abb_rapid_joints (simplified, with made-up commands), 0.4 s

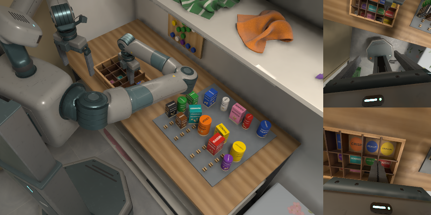R joints 73 28 -82 113 -104 96 106, 520 -85 81, -1 0 -100, -39 -92 0, 3. L joints 110 11 -72 136 -61 90 -51, 285 11 339, 0 0 -100, 0 -100 0, 128. Torso joints 690. Base. Camera -333 -711 1177, 55 28 -79, 46 -89 0
T_ROB_R: MoveAbsJ [73.0,28.4,-81.7,113.4,-103.6,95.9,106.3], v10, fine, tool0;
T_ROB_R: g_MoveTo 2.8;
T_ROB_L: MoveAbsJ [110.1,11.2,-71.6,136.4,-60.5,90.4,-51.5], v10, fine, tool0;
T_ROB_L: g_MoveTo 128.0;
Set_torso [689.8];
Set_base [0.0,0.0,0.0];

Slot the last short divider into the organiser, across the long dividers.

T_ROB_R: MoveAbsJ [71.1,28.4,-82.9,112.9,-106.4,94.4,105.7], v60, fine, tool0;
T_ROB_R: g_MoveTo 0.0;
T_ROB_L: MoveAbsJ [110.1,11.2,-71.6,136.4,-60.5,90.3,-51.4], v10, fine, tool0;
Set_base [0.1,0.0,0.0];
